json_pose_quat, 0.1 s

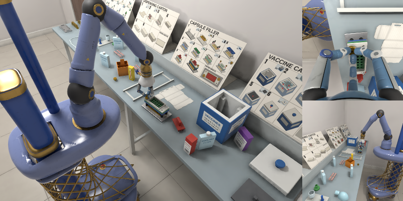R 416 6 101, 2 1 -100, 87 -49 1, 10, tips 0 -13 143, 9 8 144, -11 9 144. Base. Camera -102 -710 906, 44 57 -69, 79 -61 0
{"arm": {"position": [0.416, 0.006, 0.101], "rotation": [0.001, 0.864, 0.503, 0.009], "gripper": 0.010, "thumb": [0.000, -0.013, 0.143], "index": [0.009, 0.008, 0.144], "middle": [-0.011, 0.009, 0.144]}, "base": [0.000, 0.000, 0.000]}

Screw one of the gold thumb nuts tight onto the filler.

{"arm": {"position": [0.414, 0.008, 0.097], "rotation": [-0.003, 0.953, 0.303, 0.005], "gripper": 0.000, "thumb": [0.000, 0.002, 0.134], "index": [-0.011, -0.007, 0.127], "middle": [0.011, -0.006, 0.127]}}
